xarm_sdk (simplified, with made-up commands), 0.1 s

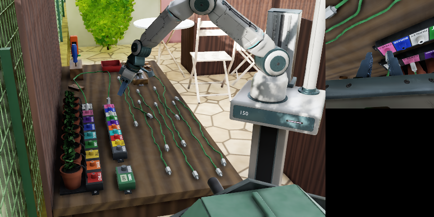R 235 -614 96, 12 -42 -90, 96 26 1, 29. Base. Camera 1598 256 699, -83 -40 -39, -44 90 0
arm.set_servo_cartesian([235.2, -614.2, 95.9, 179.5, 25.6, 105.1])
arm.set_gripper_position(222)
base.move(0.0, 0.0, 0.0)

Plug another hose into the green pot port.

arm.set_servo_cartesian([231.3, -602.1, 100.2, 180.3, 16.0, 96.9])
